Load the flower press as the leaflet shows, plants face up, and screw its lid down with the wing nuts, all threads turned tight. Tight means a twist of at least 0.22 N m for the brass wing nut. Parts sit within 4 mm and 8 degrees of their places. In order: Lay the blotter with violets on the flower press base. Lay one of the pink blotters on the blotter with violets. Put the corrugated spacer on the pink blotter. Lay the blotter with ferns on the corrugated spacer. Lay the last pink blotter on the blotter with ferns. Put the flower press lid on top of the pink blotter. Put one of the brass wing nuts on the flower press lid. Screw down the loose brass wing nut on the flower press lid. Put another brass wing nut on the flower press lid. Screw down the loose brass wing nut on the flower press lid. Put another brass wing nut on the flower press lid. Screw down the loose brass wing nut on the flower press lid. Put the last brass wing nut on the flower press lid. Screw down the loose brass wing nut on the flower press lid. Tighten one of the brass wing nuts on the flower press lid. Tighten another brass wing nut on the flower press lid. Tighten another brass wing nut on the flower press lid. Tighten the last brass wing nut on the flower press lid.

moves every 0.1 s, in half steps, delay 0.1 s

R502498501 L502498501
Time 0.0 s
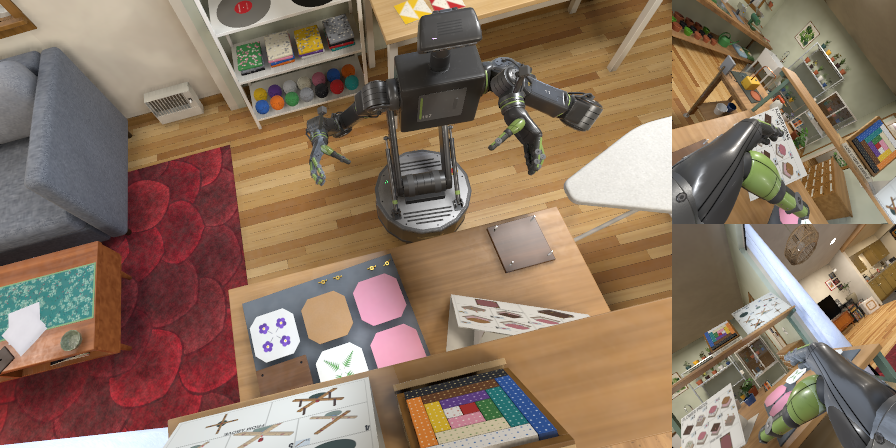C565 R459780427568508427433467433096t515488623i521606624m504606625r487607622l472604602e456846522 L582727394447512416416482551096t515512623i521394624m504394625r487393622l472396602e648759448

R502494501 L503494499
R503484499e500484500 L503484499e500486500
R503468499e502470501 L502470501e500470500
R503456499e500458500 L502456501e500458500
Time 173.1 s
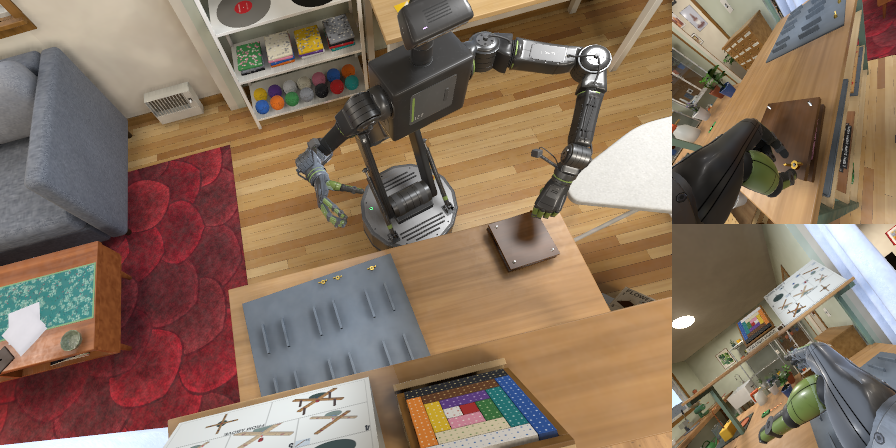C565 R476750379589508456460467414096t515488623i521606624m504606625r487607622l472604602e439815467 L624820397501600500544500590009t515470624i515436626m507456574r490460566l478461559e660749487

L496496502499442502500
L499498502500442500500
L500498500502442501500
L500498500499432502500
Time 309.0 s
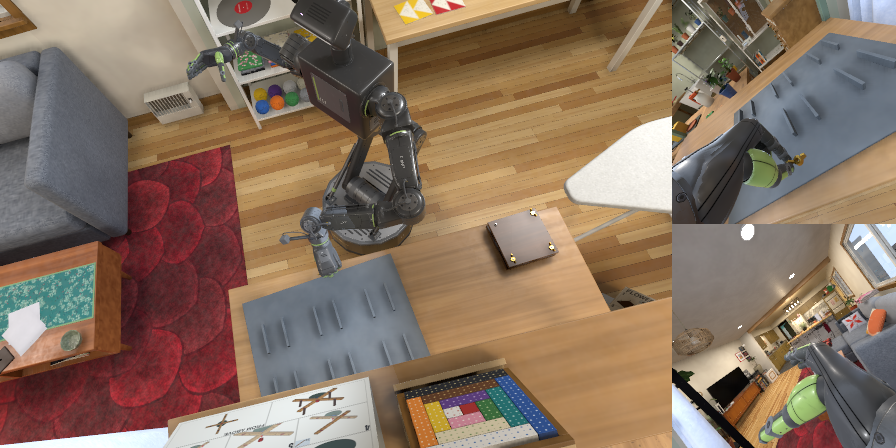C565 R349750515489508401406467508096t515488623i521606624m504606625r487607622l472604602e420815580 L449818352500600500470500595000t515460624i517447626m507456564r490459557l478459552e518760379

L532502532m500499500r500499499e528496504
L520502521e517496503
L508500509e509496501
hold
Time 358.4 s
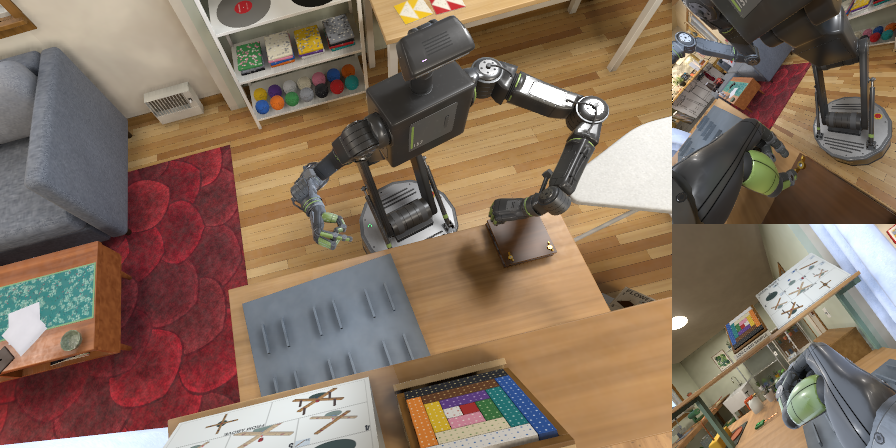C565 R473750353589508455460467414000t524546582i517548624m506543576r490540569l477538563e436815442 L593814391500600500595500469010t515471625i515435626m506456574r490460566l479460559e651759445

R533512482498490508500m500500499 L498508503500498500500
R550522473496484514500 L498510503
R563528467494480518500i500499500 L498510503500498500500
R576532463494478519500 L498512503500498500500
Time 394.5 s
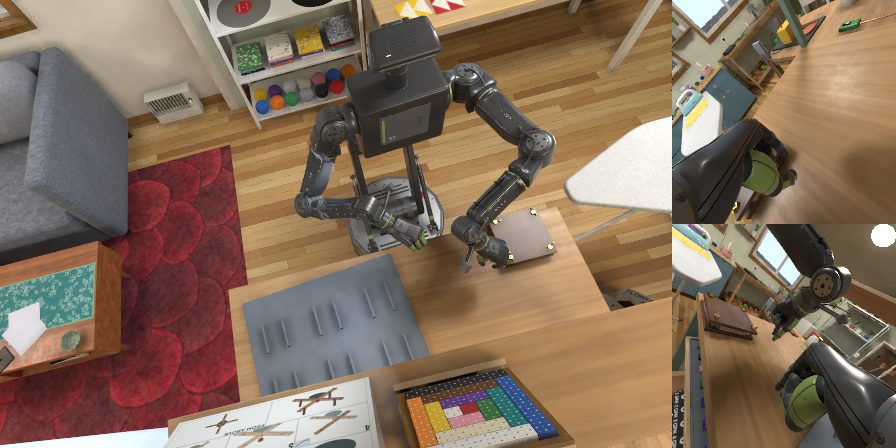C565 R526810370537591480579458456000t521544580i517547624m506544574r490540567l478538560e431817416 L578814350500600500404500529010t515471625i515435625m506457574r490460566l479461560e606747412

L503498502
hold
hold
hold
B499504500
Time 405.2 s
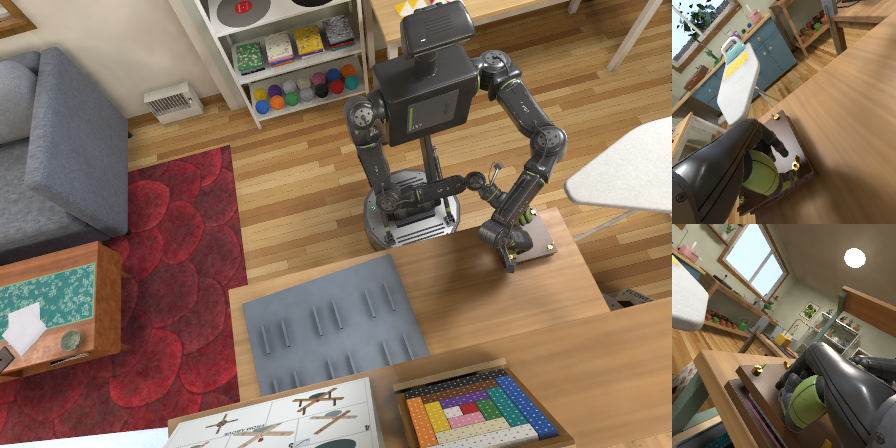C565 R617827391547579461560439449000t521544580i517548625m506544574r490540567l478538560e503816417 L599820361500600500402500479011t515472625i515435625m506457574r490460566l479461560e616751417

hold
hold
L500512504t500501500i499499500
L500524504
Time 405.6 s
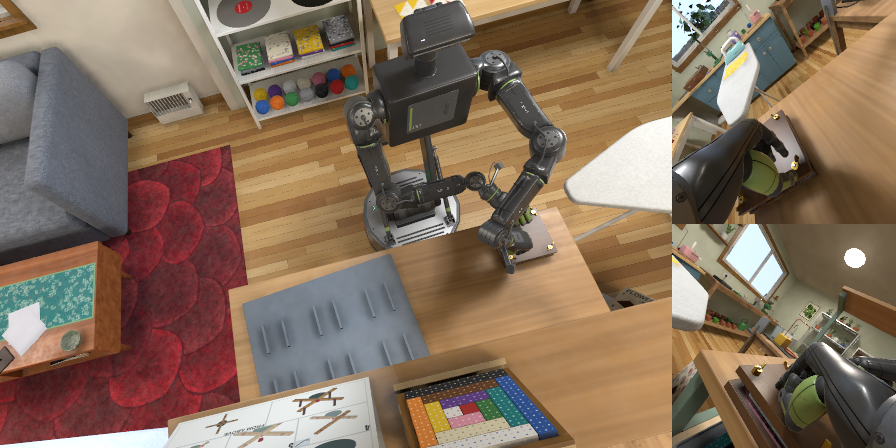C565 R617827391547579461560439449000t521544580i517548625m506544574r490540567l478538560e503816417 L599820361500600499402500479011t515472625i515435625m506457574r490460566l479461560e615752416

L500526504i500499500
L501518503t500498500i500501500
Lt501492498i501506499l500500499
Ri501493497 L500498500500508500500t500497500i500503500
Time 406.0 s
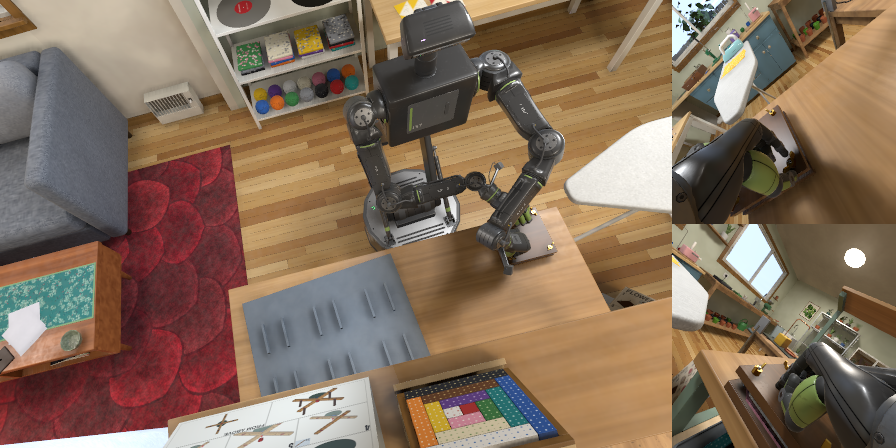C565 R617827391547579461560439449000t521544580i517548625m506544574r490540567l478538560e503816417 L599826361500600500402500479011t515471625i515435625m506457574r490460566l479461560e615755416

L500496500500550500500t501491498i501508498m500500499r500500499e531478511
L499498502501594498500t500501500i500499500m500500501r500500501
Ri501493497 L501498503501616498500t500502500m500500501r500500501l501500500e574460536
Ri501494498 L500498504500620500500t498503500i499498501
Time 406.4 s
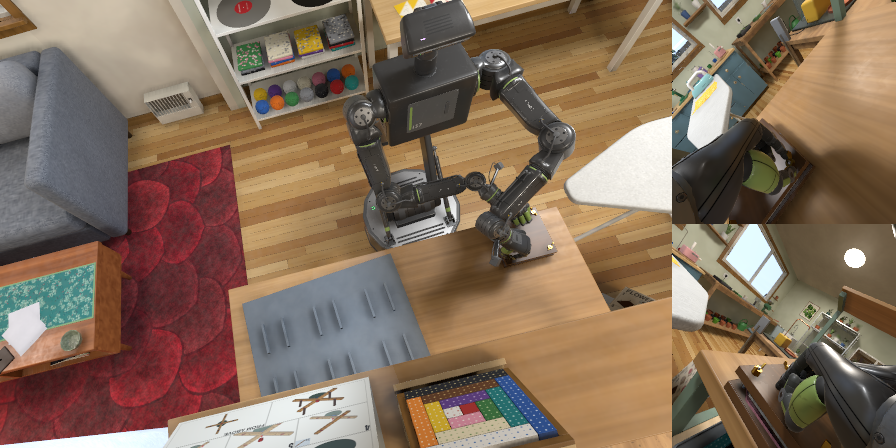C565 R617827391547579461560439449000t521544580i517548625m506544574r490540567l478538560e503815417 L599825361500600500403500525005t517467624i516438625m506457574r490460566l478461559e622751419

Ri501495498 L500496504500622500500i499499501e585472556
Ri501493498 L498498503500622500500t498497500i500502500m500500499r500500499
Ri501492497 L499498502500618500500t499492498i501508497m500500497r500500497l500500498e568486558
Ri501493497 L499498502499612502500
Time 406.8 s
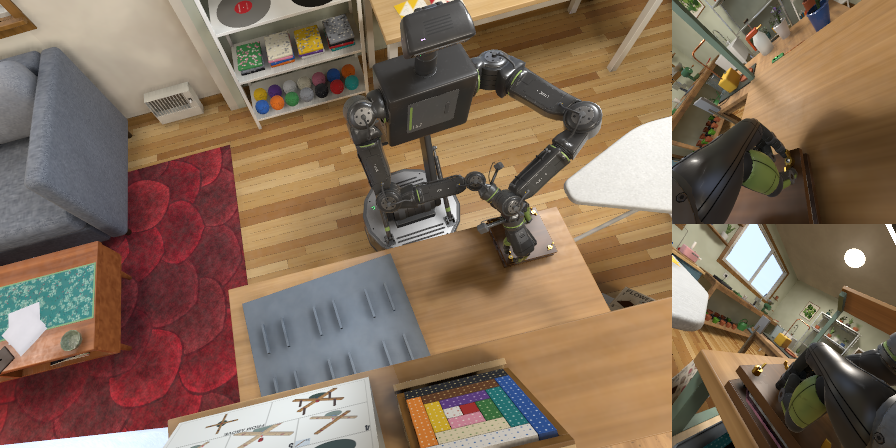C565 R617827391547579460560439449000t521544580i517549625m506544574r490540567l478538560e503816417 L599825361501600501469500595007t516468624i515436626m506457574r490460565l479461559e642744433

Ri501492497 L497498501499590502500t500495499i501506498m500500497r500500497l500500497e533484535
Ri501492497 L496496502499562502500t499496499i501507498m500500497r500500497e510476515
Ri502491496 L495496501499548502500t499493498i501511497m500500497r500500497l501499498
Ri501493497 L495498501500546500500t499492498i502512497m500500497r500500497l501499498
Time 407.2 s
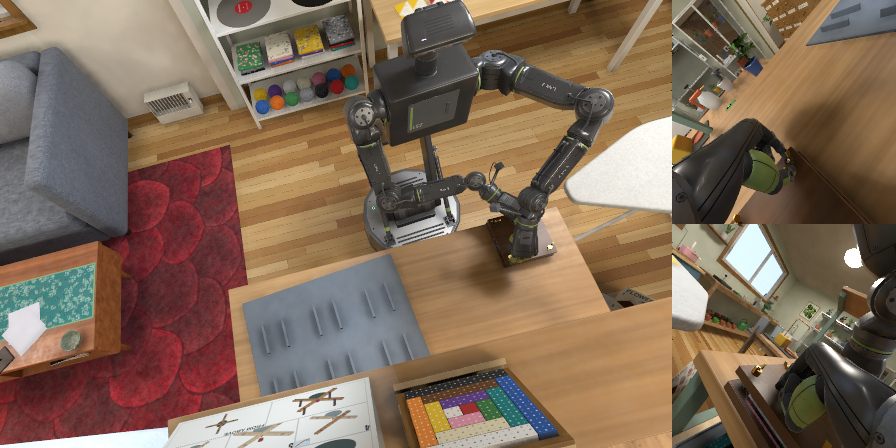C565 R617827391547579460560439449000t521544580i517547624m506544574r490540567l478538560e503816417 L600825361501600500517500598004t517465624i515436625m507456570r490460562l479461556e646741438

L496496500500544500500t499493498i502511497m500500497r500500497l501499498
L496496500500544500500t498495499i501509498m500500497l500500498e507516504
L496496500500544500500t498498499i501507498m500500497r500499498l500500498e521554512
L497496501500546500500t497500500i501505499m500499498l500499499
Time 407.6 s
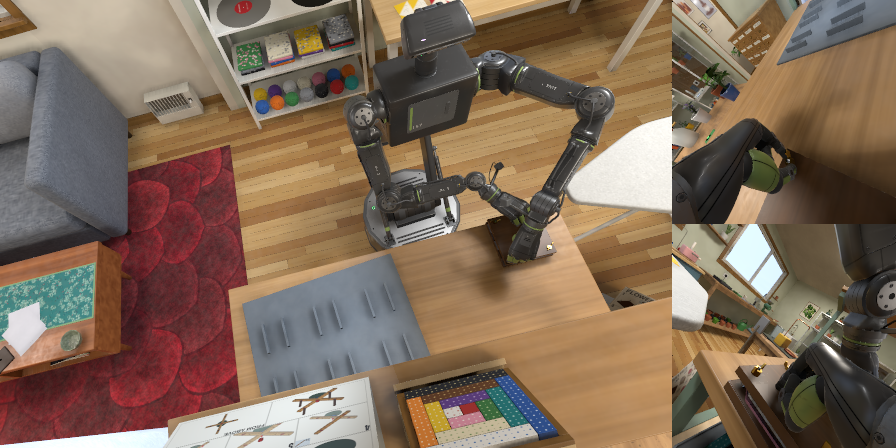C565 R617827391547579460560438449000t521544580i517548624m506544574r490540567l478538560e503816417 L599825361501600500548499588003t518464624i515437625m507456567r490460559l479460553e647740438

L497498501500548500500t497500500i501504499m500499500r499498500e516574512
L496498502500548500500t496501500i500503499m500500502r500499502l500500502e506574506
L498498503500548500500t496501500m500501504r500500503l500501503e497570501
L498498503500550500500i500502500r500501503l500501503
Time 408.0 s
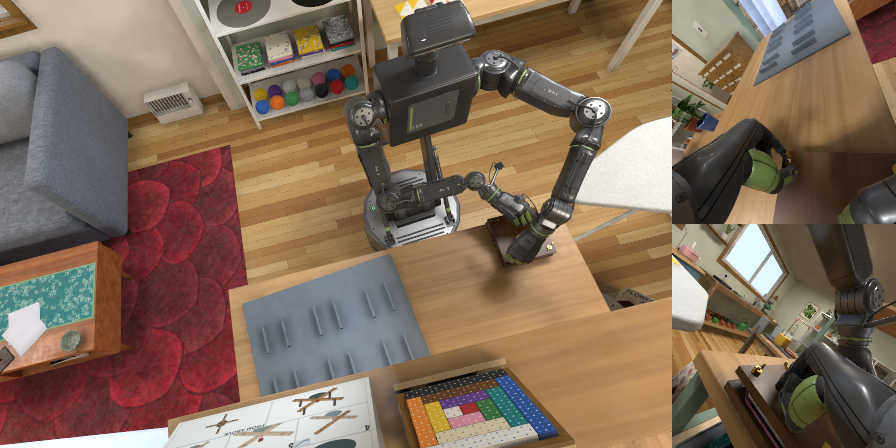C565 R617827391547579460560438449000t521544580i517547624m506544574r490540567l478538560e503816417 L599825361500600500575500566005t521466624i515436626m507456567r490459559l479459554e650755441

L498498503500544500500t494502500m499500503r500501503l500501502
L498498503500526500500m499500503l501501502
Lr500500502
Lm500500502
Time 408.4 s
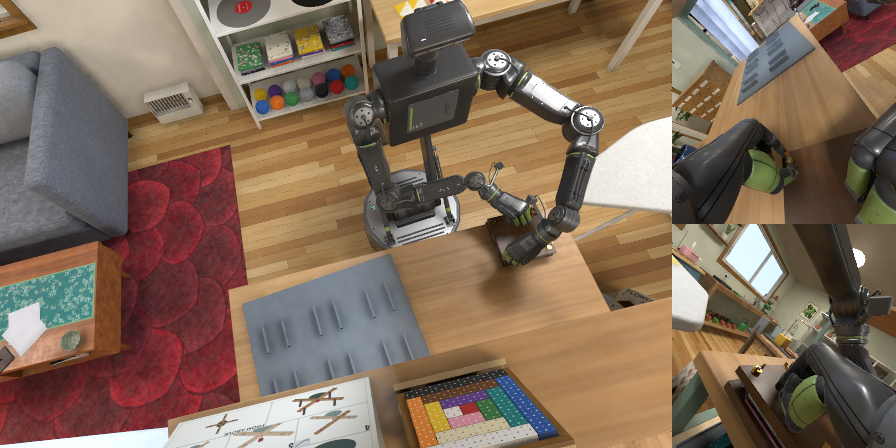C565 R617827391547579460560438449000t521544580i517547624m506544574r490540567l478538560e503816417 L599825361500600500589500546005t521466624i515435626m506457571r490460563l479461557e648762439

Ll500500501
L498498503500506500500m500500501r500500501
L496498502501518498500m500500501l500500501
L496498502501524498500
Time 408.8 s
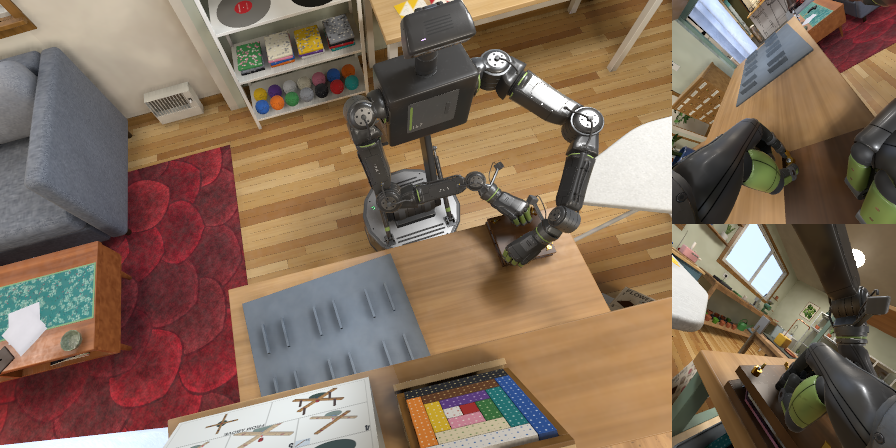C565 R617827391547579460560438449000t521544580i517547624m506544574r490540567l478538560e503816417 L599825361499600500590501544005t521466624i515436626m506457572r490460564l479461558e647762439

L496498502500516500500
hold
hold
L496498502499516497500t494502500
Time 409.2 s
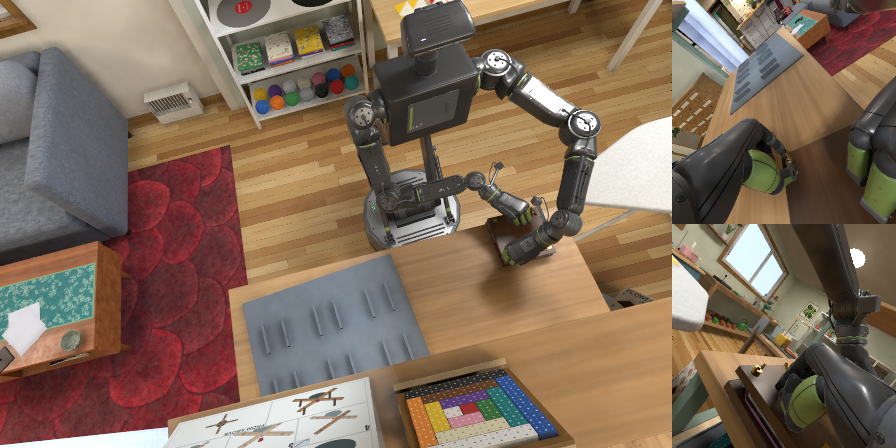C565 R617827391547579460560438449000t521544580i517547624m506544574r490540567l478538560e503816417 L599825361499600500593501536005t521466624i515436626m506457572r490460564l479461558e646764437

L496498502499528497500
L496498502501522498500
hold
Ri502492496
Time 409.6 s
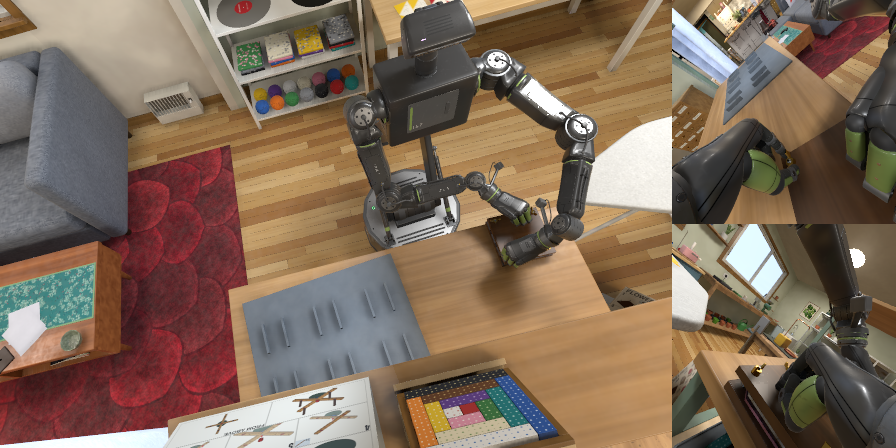C565 R617827391547579461560438449000t521544580i517547624m506544574r490540567l478538560e503816417 L599825361500600500597501523006t522467624i515437626m506457572r490460564l479461558e643764434

hold
L498498503501504498500
Ri501493497 L498498503501516498500
L498498503500526500500
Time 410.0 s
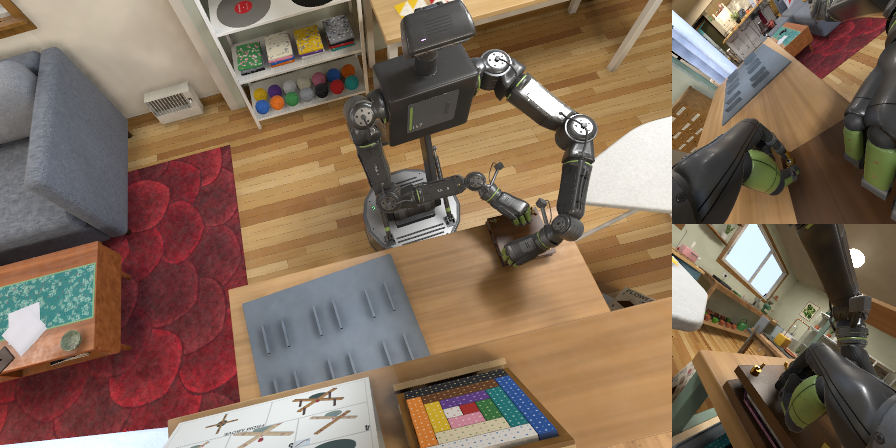C565 R617827391547579460560438449000t521544580i518548624m506544574r490540567l478538560e503816417 L599825361500600500598500521006t522467624i515437626m506457572r490460564l479461558e643764434

Ri501487495 L498498503500520500500
Ri500491496
Ri501488495
Ri501488494
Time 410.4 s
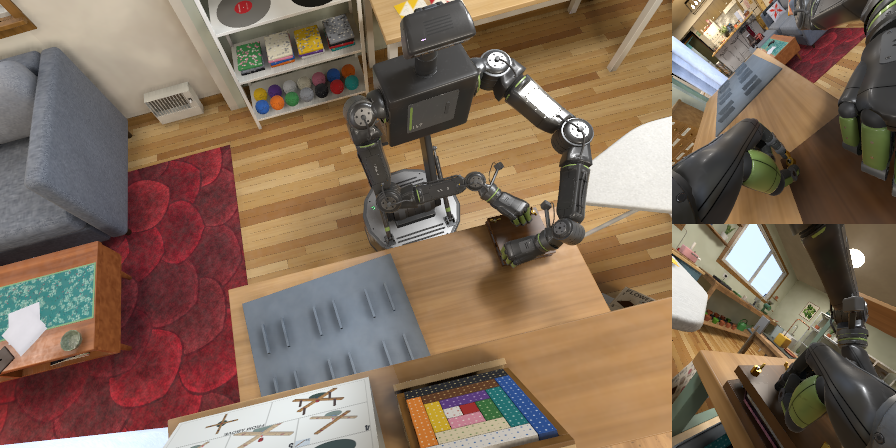C565 R617827391547579461560438449000t521544580i517546624m506544574r490540567l478538560e503816417 L598825361499600500599501511006t522467624i515437626m506457572r490460564l479461558e640765432

L501498503501504498500
L501500503501514498500
Ri500488494 L499498502499524497500
Ri500487494 L498498503499520497500
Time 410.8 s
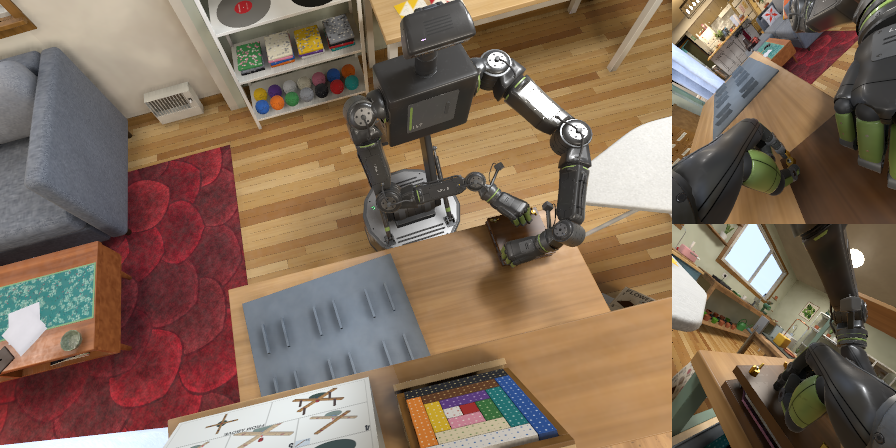C565 R617826391547579460560438449000t521544580i520546624m506544574r490540567l478538560e503816417 L598825361500600500600500502006t523467624i515437626m506457572r490460564l479461558e637765430

hold
hold
Ri502490495
Ri502491495 L501498503500504500500
Ri502492496 L501500503500514500500
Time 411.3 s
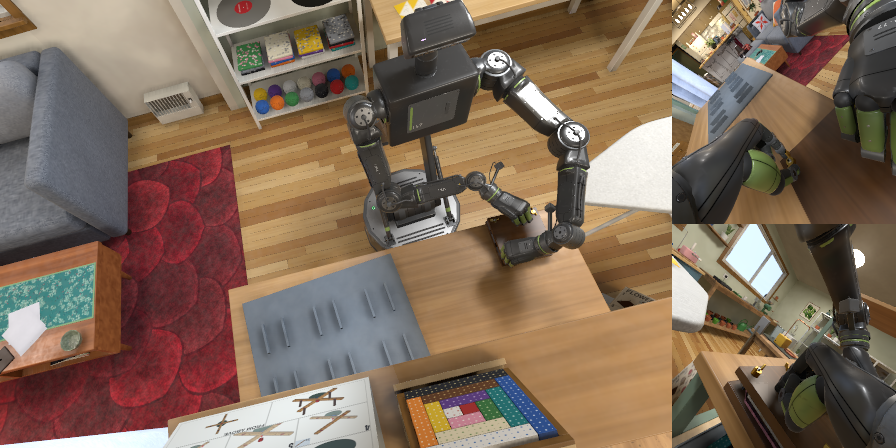C565 R617826391547579461560438449000t521544580i518544623m506544574r490540567l478538560e503816417 L598825361500600500600500499006t523467624i515436626m506457572r490460564l479461558e637765429

Ri502489495 L500500504501524498500
L500498504501520498500
Ri500487494
Ri501490495
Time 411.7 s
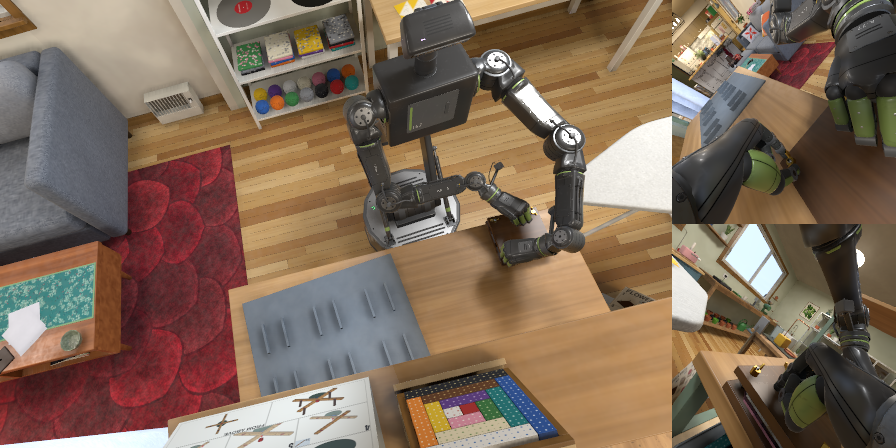C565 R617826391548579461560438449000t521544580i519545624m506544574r490540567l478538560e503816417 L598825361500600500599500488006t523467624i515436626m506457573r490460564l479461558e633766427

hold
Ri502492496 L500500504500504500500
L500500504497516501500
L500498504494526499500
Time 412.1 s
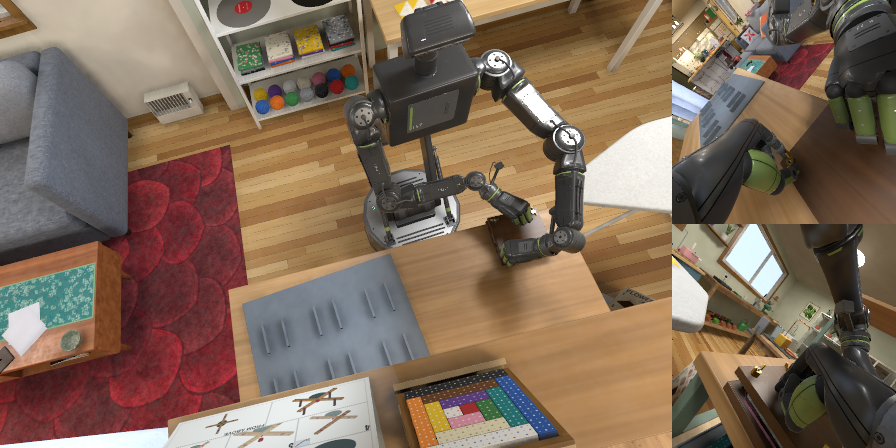C565 R617826391547579460560438449000t521544580i520545624m506544574r490540567l478538560e503816417 L598825361499600499599501485005t523467623i515436626m506457573r490460564l479461558e632766426

Ri498490495 L501500503496520500500
Ri497489495
L502498504
hold
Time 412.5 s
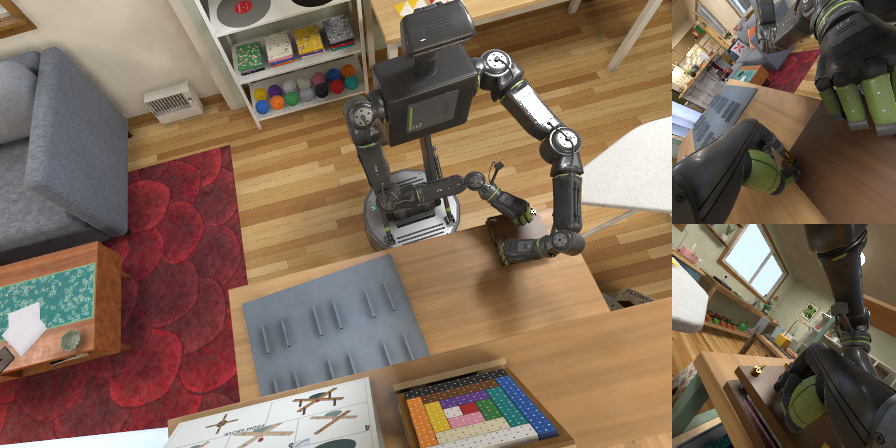C565 R617826392548579461560438449000t521544580i518545623m506544574r490540567l478538560e503816417 L598825361498600497597501475006t524467624i515436626m506457573r490460564l479461558e630766425

Ri503490495 L502498504499500497500t492501501
Ri501492496 L502498504499488497500t492502501i500502499m500500501r500500501e519490511
Ri502491496 L502498504500474500500t492503501i500501499l500500501
Ri501492496 L503496502500460500500t492504500i500500499m500500501r500500501
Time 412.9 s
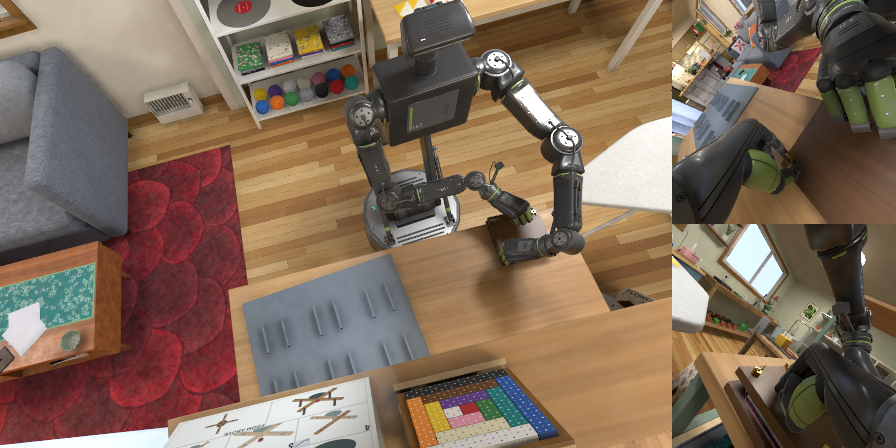C565 R617826391547579460560438449000t521544580i520544623m506544574r490540567l478538560e503816417 L598825361500600497598500481007t522468624i515435626m506457573r490460565l479461558e634765427

R497516501i498493496 L502490501500448500500t493504500m500500501
R497502498i500492496 L500464500497440501500t493504500
R494488499i500493496 L499438502497436501500t495501500i500501500
R491474499i500496498 L503434511499434502500t499500500e555448552
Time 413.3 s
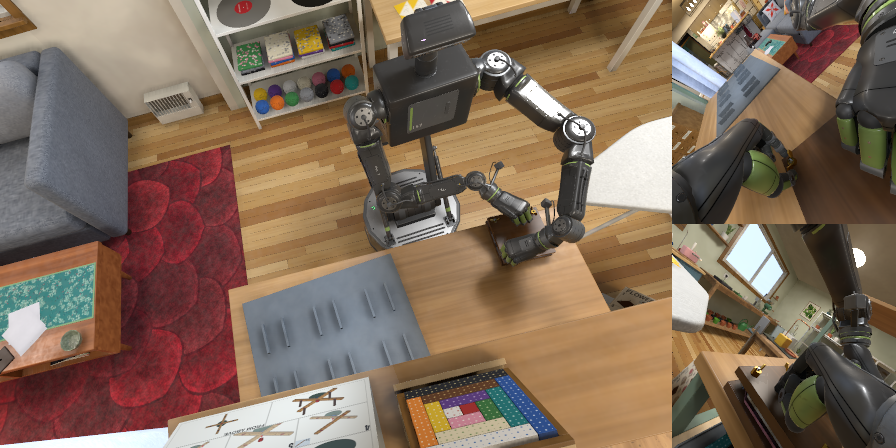C565 R617826391547579461560439449000t521544580i518543623m506544574r490540567l478538560e503816417 L599822361501600497599500515011t515472624i515435625m506457574r490460566l479461559e643763434

R487464502i499500500 L505442519501432503500t501499500e549444551
R476466502501494503500i498508504 L509456528501434503500t502499500
R460474502504486505500i498508504 L515466534502434501500
R439474502507478508500 L517470535502434501500
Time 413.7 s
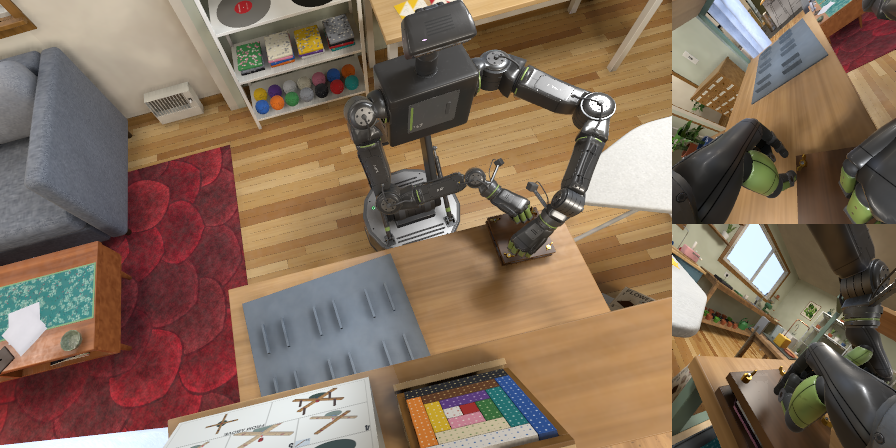C565 R615821391546580462562440449000t521544580i518541622m506544574r490540567l478538560e502814414 L601811364502600497580500560011t514472625i515435625m506457574r490460566l479461559e653752445

R420472503507474511500i500502501e415460440 L516472537501432503500
R407470502509470512500e402444434 L518476538501432503500
R403470504508468514500e394432439 L519478539501434503500
R410472504506470513500e403428451 L523488541502434501500
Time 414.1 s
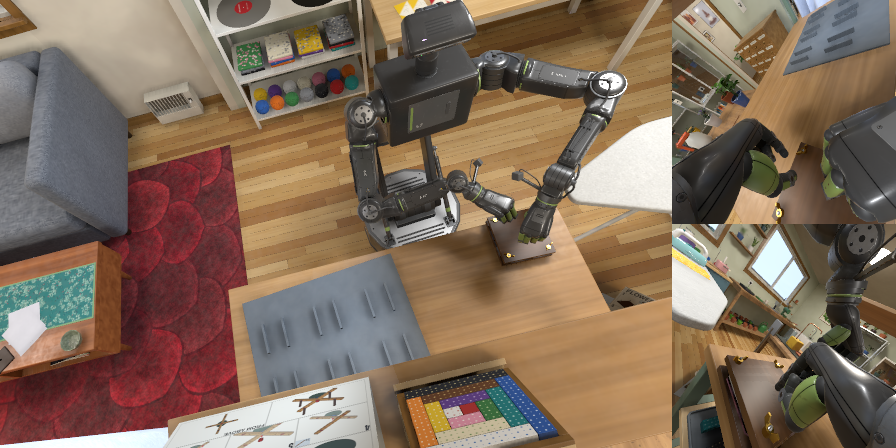C565 R599816392546585475575448459000t521544580i518547624m506544574r490540567l478538560e484806402 L605805372502600499542500591011t515472625i515435625m506457574r490460566l479461559e659743456

R422476504506474513500 L526496543502432501500
R441480503506478510500 L527506545502432501500
R457484503503484506500 L526510543499432502500
R476492502 L522512538500432500500e498500492
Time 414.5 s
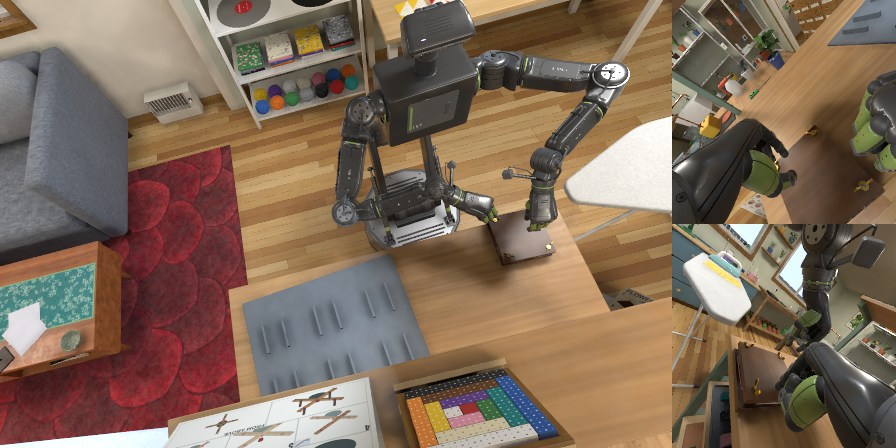C565 R581810393542590487586457474000t521544580i518547624m506544574r490540567l478538560e464790394 L612804382502600500487500599011t515472625i515435625m506457574r490460566l479461559e662743462

L517514531502432501500e491500476
L514516529502434501500e487500470
L515518530502434501500
L517520531500432500500
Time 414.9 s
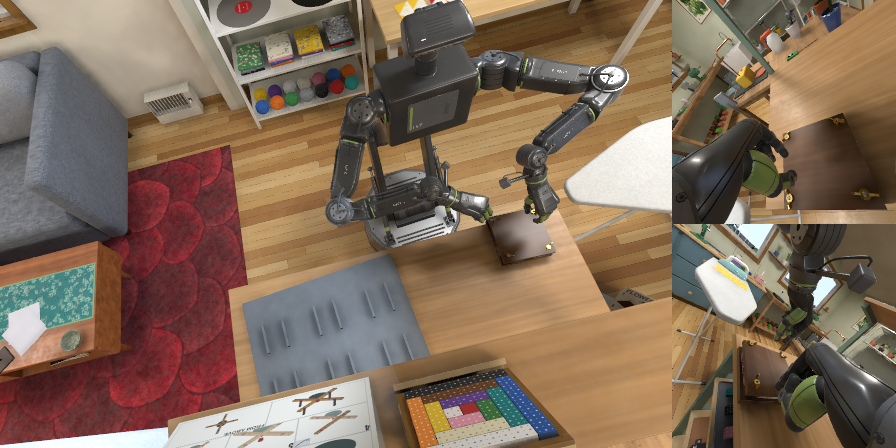C565 R579810393541590488587457475000t521544580i518547624m506544574r490540567l478538560e463790393 L616807388501600500446500584011t515472625i515435625m506457574r490460566l479461559e660743458

L517522531500434500500
L519524532500434500500e486514471
L518526533500436500500e485514473
L515524530500444500500
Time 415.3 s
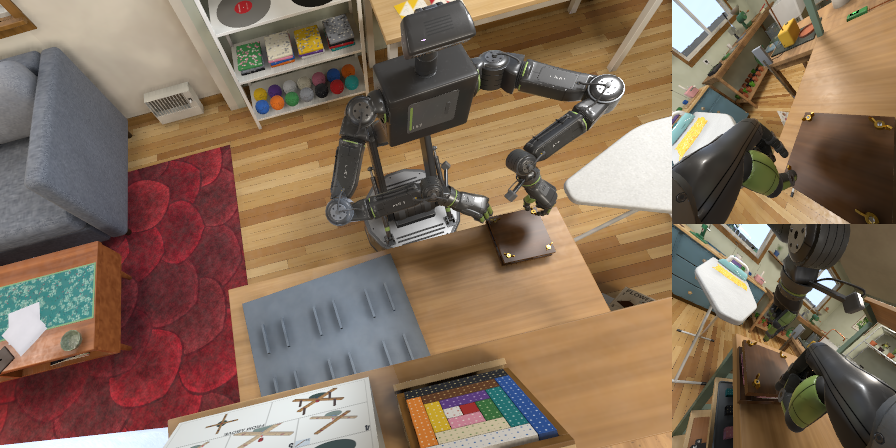C565 R579810393541591488587457475000t521544580i518547624m506544574r490540567l478538560e464790393 L620812395500600500412500548011t515472625i515435625m506457574r490460566l479461559e657746452

L511520525500454500500
L510514519500464500500
L508510514500474500500
L503506506500486500500
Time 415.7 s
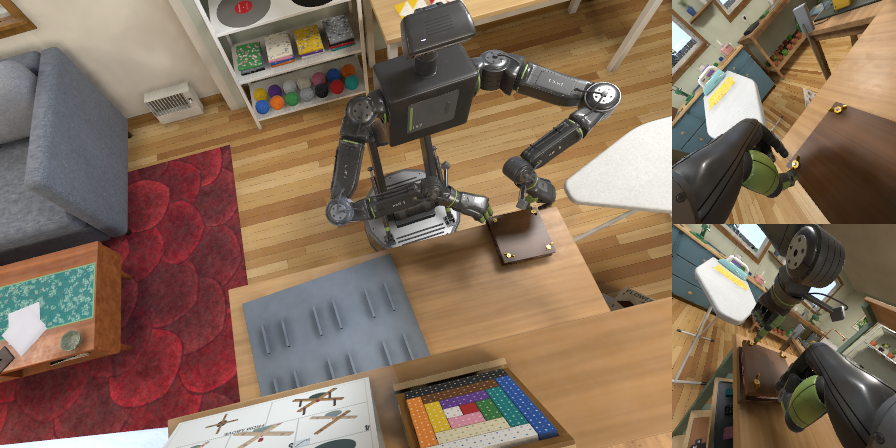C565 R579810393541591488587457475000t521544580i518547624m506544574r490540567l478538560e464790393 L623817400501600500401501514011t515472625i515435625m506457574r490460566l479461559e656750449

hold
hold
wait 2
L498496503
R496498500 L496496502
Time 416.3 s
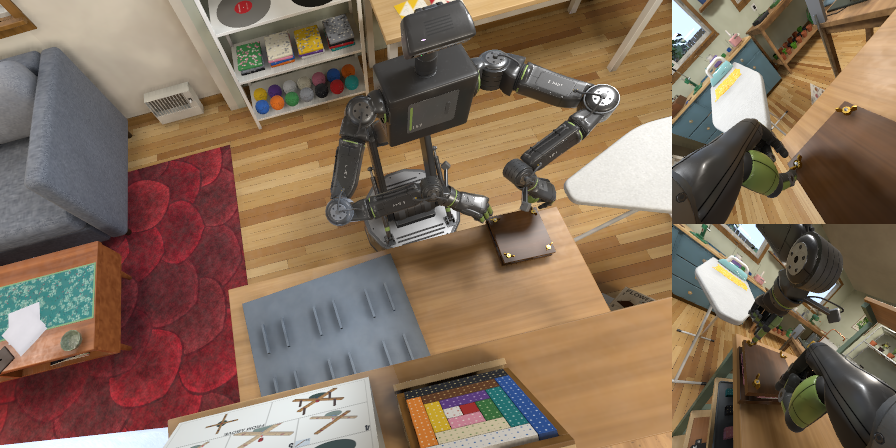C565 R579810393541590488587457475000t521544580i518547624m506544574r490540567l478538560e464790393 L624818401501600500400501508011t515472625i515435625m506457574r490460566l479461559e656751449

hold
hold
hold
R491504504499492497500 L503504502500510500500t500501500i500498500
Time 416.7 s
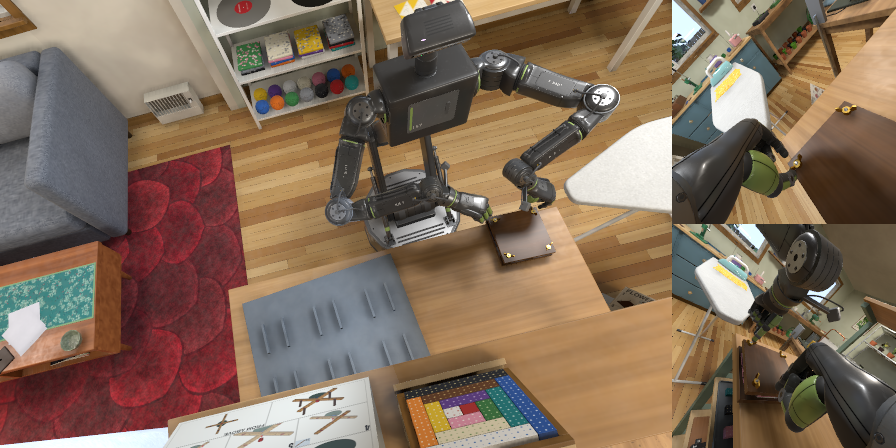C565 R579810392541590488587457475000t521544580i518547624m506544574r490540567l478538560e463790394 L623818401501600500400501508011t515472625i515435625m506457574r490460566l479461559e656751449

R482508503498484492500 L506510501500518500500
R480514498498478487500 L503520502
R490516490499474486500 L502526501500504500500
R511514472499478486500 L500524500
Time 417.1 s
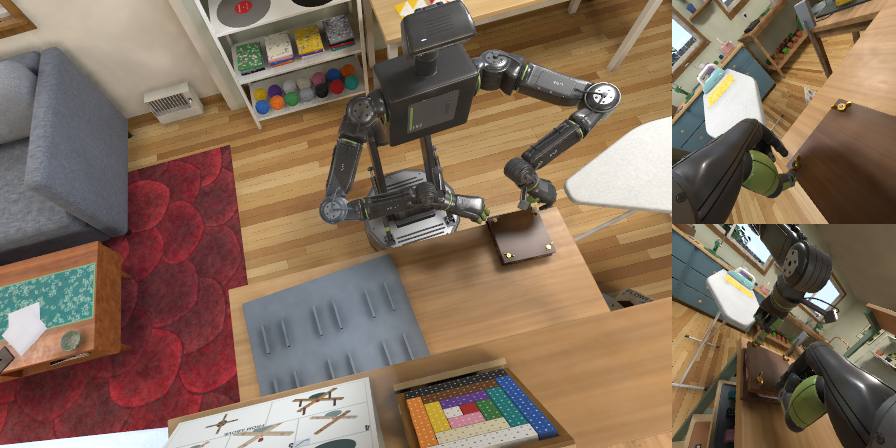C565 R577812393546588492587453485000t521544580i518547624m506544574r490540567l478538560e457787394 L624821401500600500401500516012t515472625i515434625m506456574r490460566l479461559e657752450

R530512460500482488500 L500516500e499502497
R542512459501482491500e553400448 L499510502500504500500t500499500i500502500
R544508456500488493500e580368445 L499504502500528500500t501491498i501508498m500500499
R544504451500494493500e596368458 L498498503500554500500t500497500i500503500m499500500
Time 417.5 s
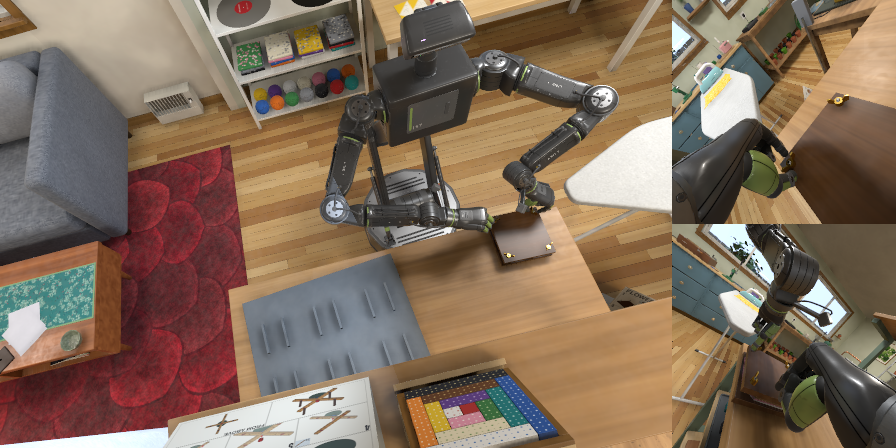C565 R583815386554584500584446499000t521544580i518547624m506544574r490540567l478538560e462774387 L625825400500600500402500518012t515472625i515434625m506456574r490460566l479461559e657753450

R543504458499492495500 L500494504498566499500t501489497i501510497m500500499r500500499l500500499
R544506460499490495500 L500496504499582502500t502482494i503517494m500500497r500500497l501500497
R549510459500490493500 L498496503499602502500t502478491i503521491e536486597
R546516469500492496500 L496496502500610500500t499490497i502512496m500500497r500500497l501499497
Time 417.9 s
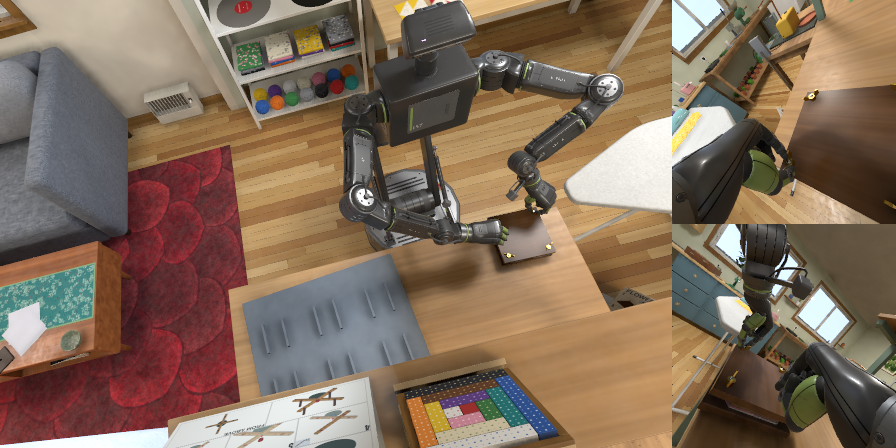C565 R594817375559581503581441505000t521544580i518547624m506544574r490540567l478538560e487751381 L625825400500600500427500569000t517463623i516441624m506456572r490460564l479461557e664750467

R538522482e555526504 L495500504500608500500t499498500i501504499m500500497r500500497l501499498
R527524493e532538505 L495500504498596499500t498502501i500501500m500500497l500500498e513494574
R515520497e517534503 L495500504500580500500t498505502i500498501m500500497r500500497l500500498
R509516501e514526504 L495500504500568500500t498506502i500497501m500500497l500500498e501484526
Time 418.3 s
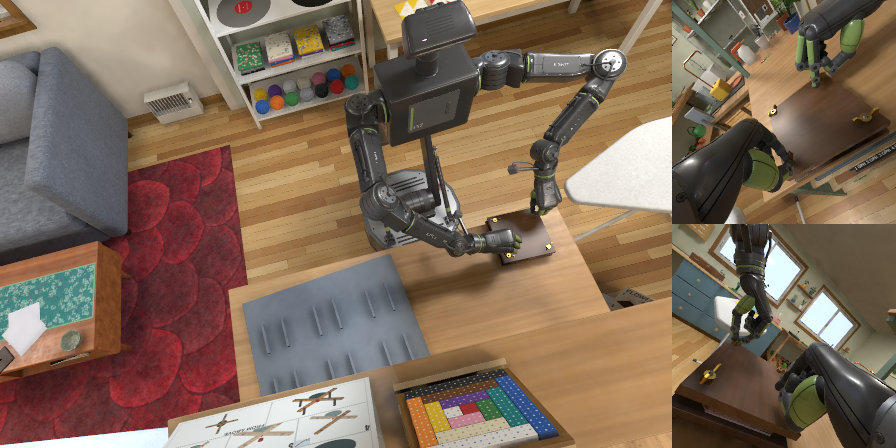C565 R602822371560580505580440507000t521544580i518547624m506544574r490540567l478538560e495755382 L625825400501600500487500599000t518458621i516444623m506456569r490460561l479460555e667749481

R508516502e510524503 L495502504499562502500t498507502i499496501r499499499l500499499
R506510501 L496502502501558503500t498506501i499496501m500499500l500499501
R501510503 L497502501502554501500m500500502r500499502l500500502e500492493
R497506501 L497502501500550500500t499505501i499494502m500502505r500502504l501502504e499508490
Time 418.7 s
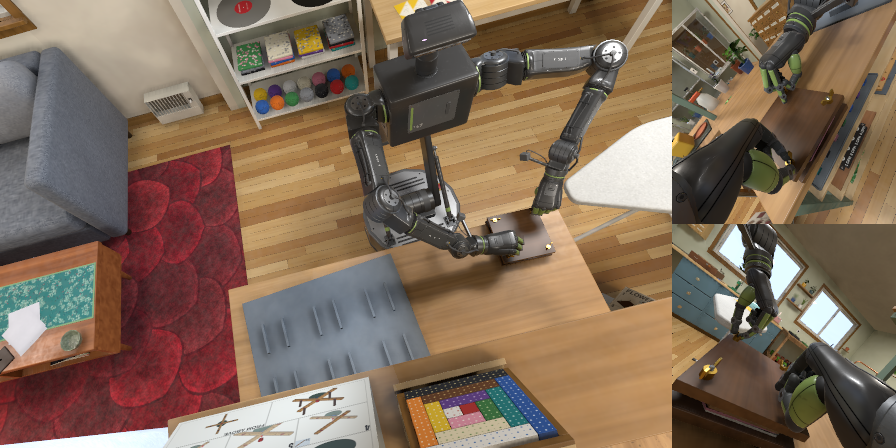C565 R605825371560580505580440507000t521544580i518547624m506544574r490540567l478538560e497760383 L625824401500600500539500592001t516465624i516442624m506456567r490459559l479459554e668745484

R497506501 L495502501500550500500i499494502m500502505e500522488
R497506501 L496502502503552499500i499493503r500502503l501502503e503534488
R499508502e501516503 L496502502503564499500i499494502m500500502r500500502l500500502e500538477
R499512502e501518503 L499500502500576500500i500498500m500499502e495542465
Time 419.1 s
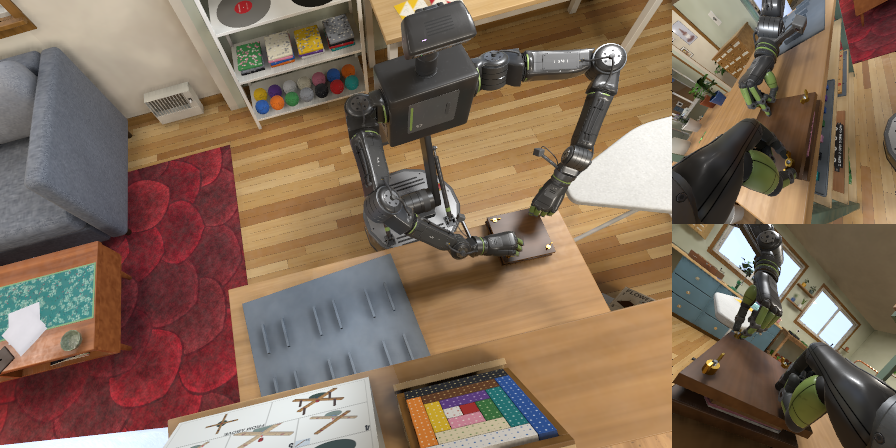C565 R604827371560580505580440507000t521544580i518548625m506544574r490540567l478538560e497761383 L625825401501600500567500574007t515469624i515436626m507458572r490461563l479462557e668749483

R496516502500500500500i499500500e501518503 L497500501500586500500r500499501
Re503516502 L497498501501600498500i500501500r500499501l500499501
L497498501501612498500i500502500m500499501r500499501
L499498502501618498500i500503500
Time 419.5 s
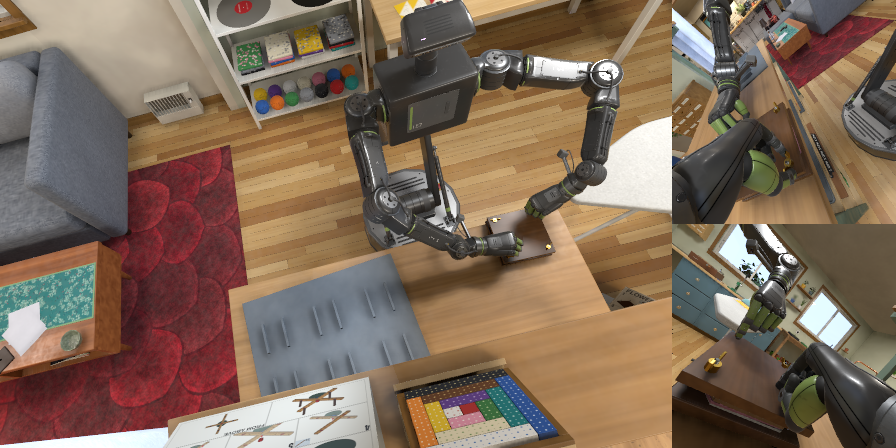C565 R604827371561579505579439507000t521544580i517549625m506544574r490540567l478538560e496763383 L625825400500600500598500520010t515470624i515434626m507457574r490460565l479461559e666755472

Ri500498499 L499496502501596498500t500502500i500500499
Ri500497499 L499490502500510500500e497496494
L501482503500424500500i500500499e527486566
Ri500498499 L502474504500386500500t499501500e536478594
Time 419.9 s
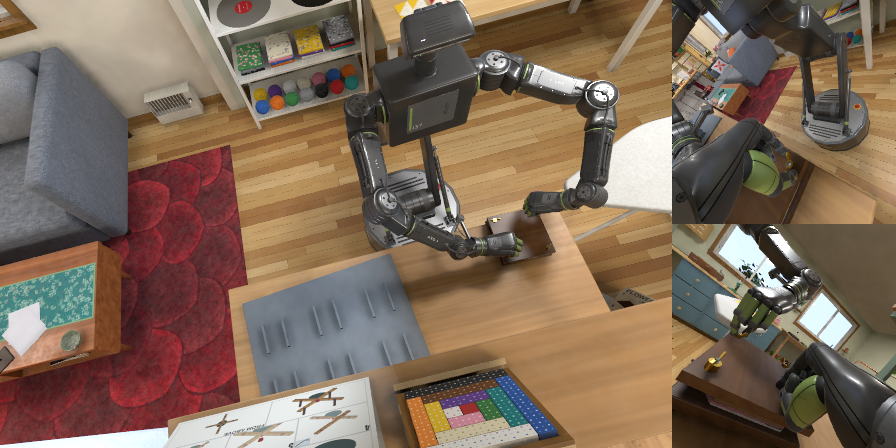C565 R604827371561579506579439507000t521544580i517550625m506544574r490540567l478538560e496763383 L624824400500600500597500476012t515472625i515435625m507456574r490460566l479461560e663756464

Ri500496499 L501474503499382502500
L499480502499396502500
Ri500498500 L497488501499412502500e509486565
Ri500496499 L497498498499422502500e504486549
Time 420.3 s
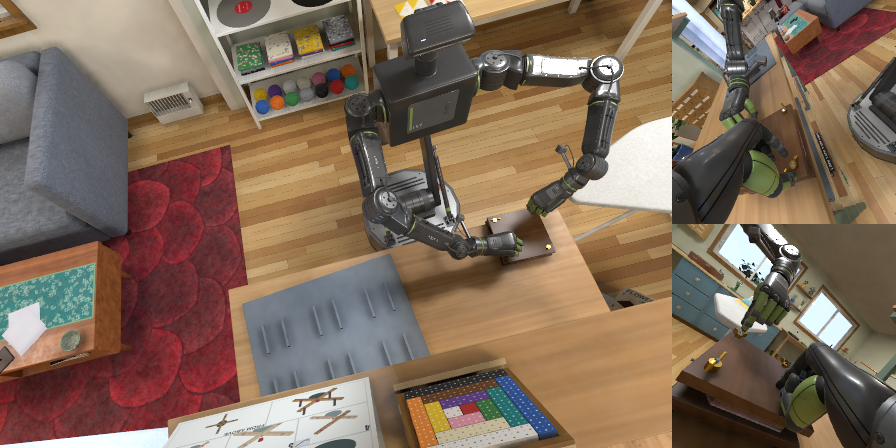C565 R604827371561579505579439507000t521544580i517549625m506544574r490540567l478538560e496764383 L625820401501600500589499546012t515472625i515435625m507456574r490460566l479461560e667754479

L496498500499428502500
Ri500496499 L496498502499434502500
L497496501499436502500e499494513
L497498501502436501500
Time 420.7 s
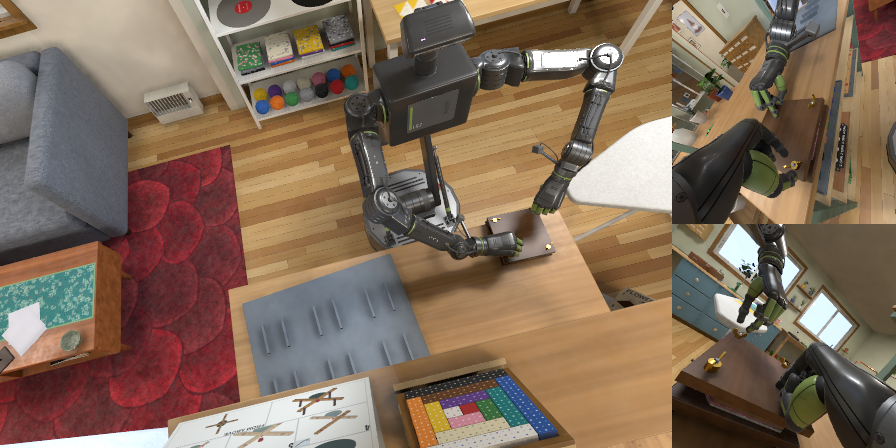C565 R604827371561579505579439507000t521544580i517549625m506544574r490540567l478538560e497763383 L625820401500600500547500588012t515472625i515435625m507456574r490460566l479461560e668751488

L497498501500434500500t500499500
L498498499500432500500
L498498499499430502500e496502470
L498498499500418500500
